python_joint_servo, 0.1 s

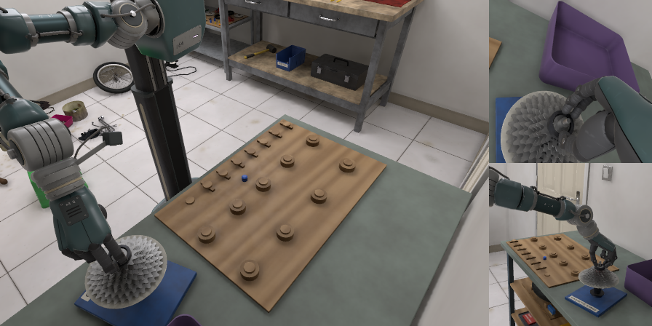R joints 34 107 -54 95 92 -36 26, 426 -589 154, 3 8 -100, 89 -46 -1, 24, tips 13 30 123, 24 68 125, 7 70 125, -11 43 56, -22 41 51. Torso joints 712. Base. Camera 815 -719 653, -42 61 -67, 84 55 -4
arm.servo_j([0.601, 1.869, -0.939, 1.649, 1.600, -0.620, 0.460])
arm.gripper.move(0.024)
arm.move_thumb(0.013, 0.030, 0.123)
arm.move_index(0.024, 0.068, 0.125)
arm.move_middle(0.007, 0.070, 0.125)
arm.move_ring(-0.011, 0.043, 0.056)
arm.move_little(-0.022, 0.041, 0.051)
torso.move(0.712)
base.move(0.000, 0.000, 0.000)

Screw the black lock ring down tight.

arm.servo_j([0.519, 1.855, -0.838, 1.710, 1.306, -0.783, 0.982])
arm.gripper.move(0.009)
arm.move_thumb(0.016, 0.033, 0.122)
arm.move_index(0.023, 0.065, 0.124)
arm.move_middle(0.006, 0.067, 0.124)
arm.move_ring(-0.011, 0.044, 0.056)
arm.move_little(-0.022, 0.041, 0.052)
base.move(0.000, 0.000, 0.001)
